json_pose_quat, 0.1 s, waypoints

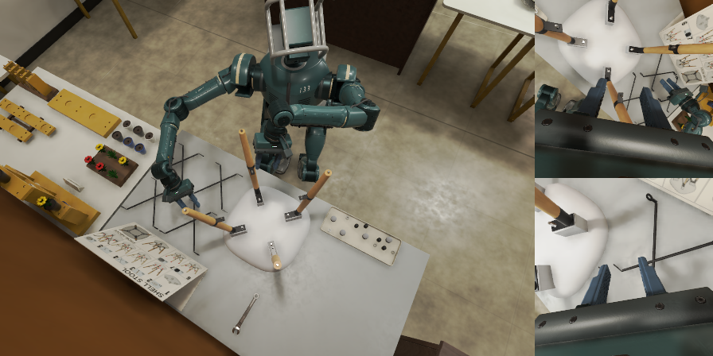R 618 -322 860, 35 44 -83, 50 -83 -23, 42. L 502 -9 1138, 36 -17 -92, 31 -90 29, 50. Base. Camera 908 132 2003, -38 -14 -91, -21 98 -6
{"right": {"position": [0.618, -0.322, 0.860], "rotation": [0.180, -0.929, -0.225, -0.234], "gripper": 0.042}, "left": {"position": [0.502, -0.009, 1.138], "rotation": [0.121, 0.962, 0.184, 0.164], "gripper": 0.050}, "base": [0.000, 0.000, 0.000]}

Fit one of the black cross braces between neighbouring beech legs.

{"right": {"position": [0.618, -0.321, 0.860], "rotation": [0.183, -0.927, -0.227, -0.235]}, "left": {"rotation": [0.116, 0.962, 0.183, 0.163]}, "base": [0.002, -0.027, 0.057]}
